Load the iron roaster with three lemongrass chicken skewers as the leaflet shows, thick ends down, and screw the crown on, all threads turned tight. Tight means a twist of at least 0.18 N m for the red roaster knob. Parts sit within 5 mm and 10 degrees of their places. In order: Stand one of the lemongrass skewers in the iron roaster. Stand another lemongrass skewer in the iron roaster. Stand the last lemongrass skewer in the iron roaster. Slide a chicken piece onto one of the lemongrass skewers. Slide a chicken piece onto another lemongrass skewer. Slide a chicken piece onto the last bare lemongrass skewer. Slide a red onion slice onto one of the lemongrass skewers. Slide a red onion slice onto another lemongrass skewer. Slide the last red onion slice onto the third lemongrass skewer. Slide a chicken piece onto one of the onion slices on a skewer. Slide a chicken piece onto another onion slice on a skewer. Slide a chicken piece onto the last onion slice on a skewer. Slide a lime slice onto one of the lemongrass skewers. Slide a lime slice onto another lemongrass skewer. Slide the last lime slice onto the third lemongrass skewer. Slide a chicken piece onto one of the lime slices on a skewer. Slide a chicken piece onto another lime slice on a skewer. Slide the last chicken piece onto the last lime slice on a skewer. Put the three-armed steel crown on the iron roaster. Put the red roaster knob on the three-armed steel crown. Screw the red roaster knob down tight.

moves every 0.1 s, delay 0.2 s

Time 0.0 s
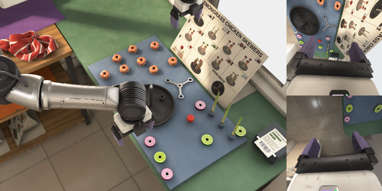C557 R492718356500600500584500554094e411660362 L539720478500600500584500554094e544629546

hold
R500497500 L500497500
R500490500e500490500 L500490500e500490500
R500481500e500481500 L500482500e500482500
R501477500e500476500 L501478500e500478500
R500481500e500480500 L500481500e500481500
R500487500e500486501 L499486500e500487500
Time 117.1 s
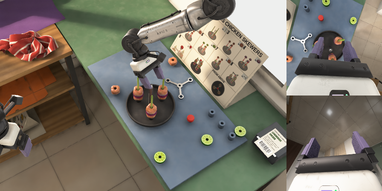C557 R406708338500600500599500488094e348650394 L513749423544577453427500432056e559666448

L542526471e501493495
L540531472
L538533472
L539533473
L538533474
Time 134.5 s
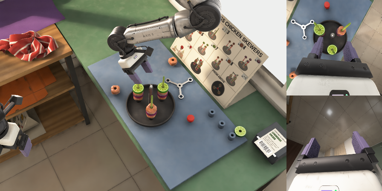C557 R406708338500600500599500488094e348650394 L502752433551577461439500421059e550681448

L554503481500491500500
L555506481499488500500
L555508480499486500500
L555509481500485500500
L554509482500484500500
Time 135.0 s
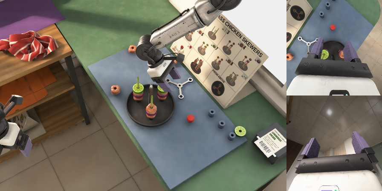C557 R406708338500600500599500488094e348650394 L533752423557576470453500412059e562658450

L554510482500484500500
L553510482500484500500
L554509482500484500500
L554509482500484500500
L554509481500484500500e497502491
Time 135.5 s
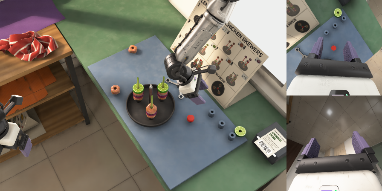C557 R406708338500600500599500488094e348650394 L561757414563576487480500402059e564653450

L552510482500485500500
L552509481500485500500
L552510483500485500500
L550509483500485500500
L540508486500487500500
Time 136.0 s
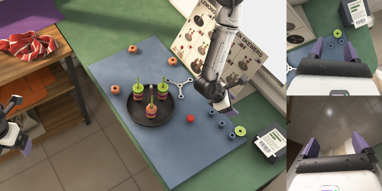C557 R406708338500600500599500488094e348650394 L590762405564577505508500400059e561657445

L528506490500491500500
L514503495
L505501498
hold
hold
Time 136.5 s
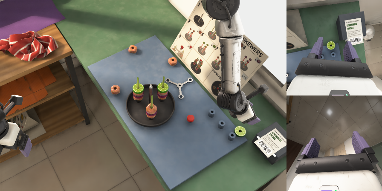C557 R406708338500600500599500488094e348650394 L603765400563577514522500403059e557664440

L499501501
R500505500e500505500 L500505501e500504499
R500513500e500512500 L500513500e500512499
R500521500e500521500 L499521500e499521499
R500525500e501524500 L499526500e497526499
R500526500e501524501 L500526500e497526498
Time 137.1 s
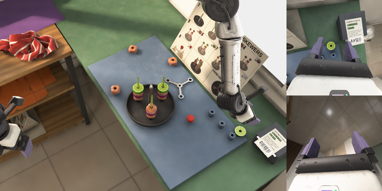C557 R406712338500600500599500488094e348655394 L603769400563577514522500402059e557669440

R500524500e500522500 L500524500e498524499
R500521500e499521500 L500520500e500521500
R500520500e499520500 L500519500e501520500
R500518500e499519500 L501517500e502518501
R500512500e498515499 L500512500e504513502
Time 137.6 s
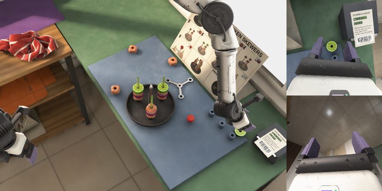C557 R406724338500600500599500488094e349666395 L603781400563577514522500402059e556681440

R500504500
hold
hold
hold
L500501501
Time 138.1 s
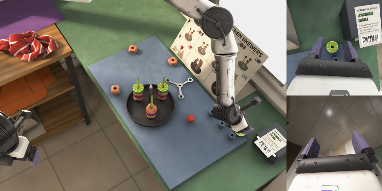C557 R406728338500600500599500488094e348670394 L603785400563577514522500402059e557684440

L501506500
L501516500501499500500
L499524500
L498525500
L500521500
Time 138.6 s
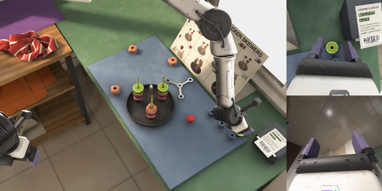C557 R406728338500600500599500488094e348670394 L603789400563577515523501403059e553690438

L501515500
L500510500
hold
hold
hold
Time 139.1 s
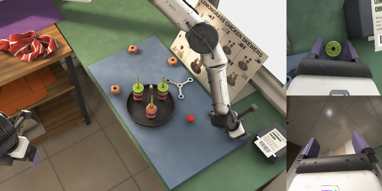C557 R406728338500600500599500488094e348670394 L603797400563576515523501403059e547698436

hold
L500500500500500500482
hold
hold
hold
hold
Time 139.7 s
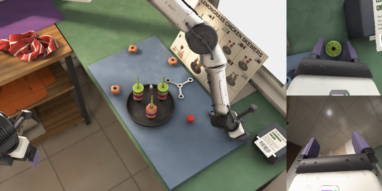C557 R406728338500600500599500488094e348670394 L603798400563576515523501403048e547698436

hold
hold
L500500500500500500495
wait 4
R500498500 L500499500
R500492500e500493500 L500493500e500492499
R500484500e500484500 L500484500e500483499
R500476499e500477500 L500475499e502475500
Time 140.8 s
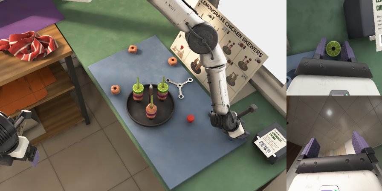C557 R406727338500600500599500488094e348669394 L603797401563576515523501403044e547697436

R500473499e499475500 L500472499e505471502
R500476500e499477500 L500476500e503475501
R500479501e500480500 L500479500e501479501
R500480501e500480500 L500480501e500480501
R500480500e500480500 L500480501e500480500
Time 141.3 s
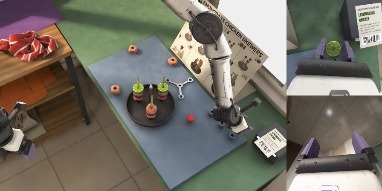C557 R406715338500600500599500488094e348657394 L603784400563577515523501403044e549684436

R500484499e501482500 L500484500e496484498
R500492500e502489501 L500492499e493493497
Le494499499
hold
hold
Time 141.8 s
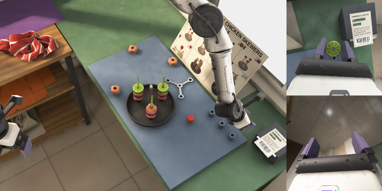C557 R406708338500600500599500488094e348650394 L603778400563577515523501403044e547678436

hold
L486494503500494500500
L472488507500488500500
L462484508499484500500
L459483509500482500500
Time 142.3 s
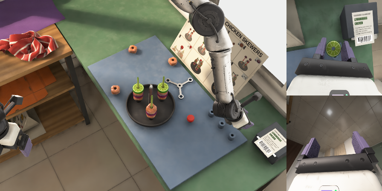C557 R406708338500600500599500488094e348650394 L597776401561576520530500405044e550674437

L457483510500481500500
L456483510500481501500
L456483510500481501500
L456483510501480500500
L456483510501480500500
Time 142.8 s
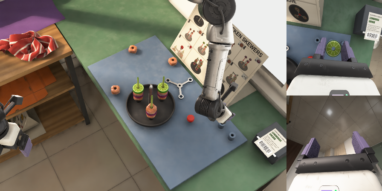C557 R406708338500600500599500488094e348650394 L575767406552577537559499419044e555667439

L456483509500481500500e503492498
L456483510500481500500
L455483509501481501500
L455484510501480501500
L455484510501480500500
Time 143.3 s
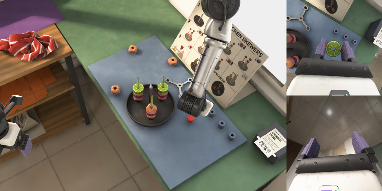C557 R406708338500600500599500488094e348650394 L555759410539577551580499440044e557664439

L455485509500481500500
L454486509500481501500
L454489509501480501500
L453491509501480500500
L453494509500481500500
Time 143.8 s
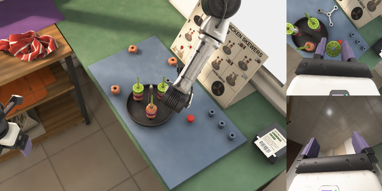C557 R406708338500600500599500488094e348650394 L530750414517577562597500474044e557664439

L454497509500482501500
L461499507500484501500
L470501505500488500500
L484501502500493500500
L495500501
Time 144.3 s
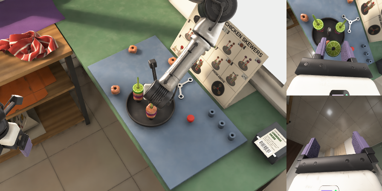C557 R406708338500600500599500488094e348650394 L510749418499577564600500501044e555668439

hold
L500500500
hold
L500500500
hold
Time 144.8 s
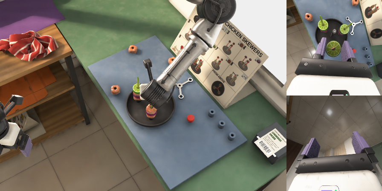C557 R406708338500600500599500488094e348650394 L507749418497577564600500505044e554669439

hold
L500508500e497502496
L500515500
L500519500
L500521501
L500529501500501500500
L499537500
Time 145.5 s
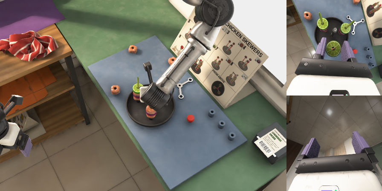C557 R406708338500600500599500488094e348650394 L507754418497577564600500505044e553671438

L499536500
L500530501
L501521500
L500514500
hold
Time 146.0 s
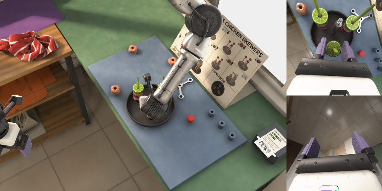C557 R406708338500600500599500488094e348650394 L507772418497577564600500504044e545682437

L500502500
hold
hold
L500500500500500500512
hold
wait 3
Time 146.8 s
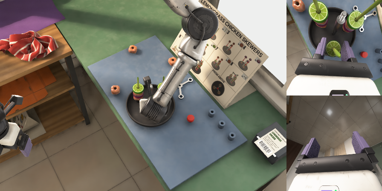C557 R406708338500600500599500488094e348650394 L507774418497577564600500504044e544683437

hold
hold
hold
L500484500
L501467500
L502452499500499500503
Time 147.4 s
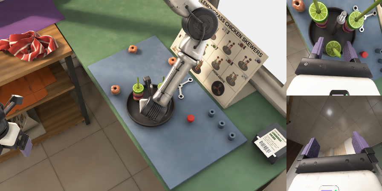C557 R406708338500600500599500488094e348650394 L507774418497577564600500504056e544683437

L497449501
L482457506
L466471513
L453486518
L449497520
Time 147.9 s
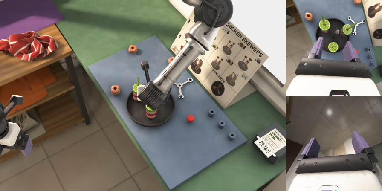C557 R406708338500600500599500488094e348650394 L501751420497577564600500505059e552672439

L450507523e480524494
L453515526e478526496
L462525529
L471534531
L481541532
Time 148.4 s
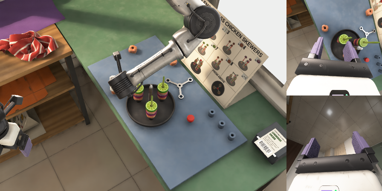C557 R406708338500600500599500488094e348650394 L478754431497577564600500505059e545681437

L486545531
L490546530
L491543529
L493535524
L495525516
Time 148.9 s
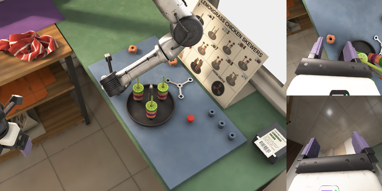C557 R406708338500600500599500488094e348650394 L469776447497576564600500505059e535694442

L498513508
hold
L500500500
hold
hold
L500511500
